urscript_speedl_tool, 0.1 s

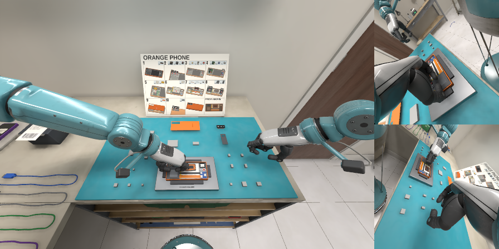R 244 371 217, 0 100 0, -91 0 42, 13, tips 18 27 106, 17 67 108, 6 43 74. L -46 434 197, -2 100 2, -100 -2 -2, 6, tips 17 -30 105, 19 -59 105, 6 -43 73. Base. Head 0 46. Camera 467, 0 72 70, 100 0 0

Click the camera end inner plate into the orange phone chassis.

speedl(in_tool([0.000, 0.000, 0.000, 0.00, 0.00, 0.00]), a=5) # right
rq_move(220) # right
set_thumb([0.000, 0.000, 0.000]) # right
set_index([0.000, 0.000, 0.000]) # right
set_middle([0.000, 0.000, 0.000]) # right
speedl(in_tool([0.000, 0.000, 0.000, 0.15, 0.08, -0.01]), a=5) # left
rq_move(242) # left
set_thumb([0.000, 0.000, 0.000]) # left
set_index([0.000, 0.000, 0.000]) # left
set_middle([0.000, 0.000, 0.000]) # left
set_base([0.000, 0.000, 0.00])
set_head([0.00, 0.00])
